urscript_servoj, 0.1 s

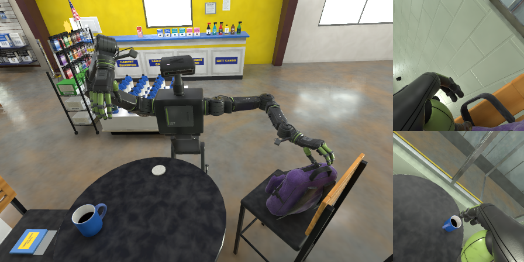R joints 137 31 -78 69 -88 109 -140, 456 -184 397, 0 0 -100, 100 0 0, 96, tips 15 -12 123, 21 106 124, 4 106 125, -13 107 122, -28 104 102. L joints 97 106 -100 105 -1 -35 90, 450 672 97, 62 45 -64, -52 -38 -77, 44, tips 15 -17 125, 24 -76 126, 6 -76 125, -10 -40 66, -21 -39 60. Torso joints 461. Camera 1097 154 744, -81 -4 -58, -3 100 -4
servoj([2.3921, 0.5348, -1.3558, 1.2119, -1.5316, 1.9080, -2.4403]) # right
rq_move(0) # right
set_thumb([0.015, -0.012, 0.123]) # right
set_index([0.021, 0.106, 0.124]) # right
set_middle([0.004, 0.106, 0.125]) # right
set_ring([-0.013, 0.107, 0.122]) # right
set_little([-0.028, 0.104, 0.102]) # right
servoj([1.6924, 1.8469, -1.7410, 1.8266, -0.0173, -0.6163, 1.5712]) # left
rq_move(139) # left
set_thumb([0.015, -0.017, 0.125]) # left
set_index([0.024, -0.076, 0.126]) # left
set_middle([0.006, -0.076, 0.125]) # left
set_ring([-0.010, -0.040, 0.066]) # left
set_little([-0.021, -0.039, 0.060]) # left
set_torso([0.461])

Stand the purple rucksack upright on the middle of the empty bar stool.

servoj([1.6911, 1.8577, -1.7414, 1.8376, -0.0203, -0.6166, 1.5732]) # left
set_index([0.024, -0.076, 0.125]) # left
